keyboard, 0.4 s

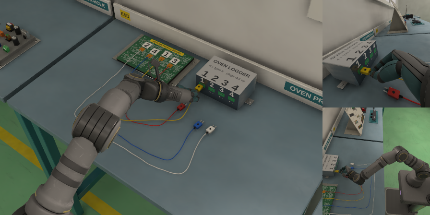R 57 924 882, 50 58 65, 80 0 -61, 0, tips 13 36 103, 14 43 104, 5 37 60. Base. Camera 965, -4 75 66, 100 5 0

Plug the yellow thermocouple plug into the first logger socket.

> d4 w9 index -1 1 0 middle 0 0 -3
